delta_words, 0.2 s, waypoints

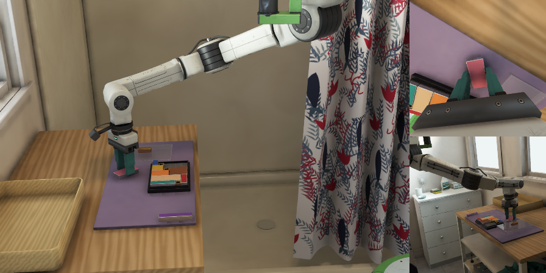R -272 758 1574, 0 100 0, -66 0 75, 37. Base. Camera 792, -1 39 92, 100 4 0

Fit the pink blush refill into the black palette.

R right 0 close 6 B500500500
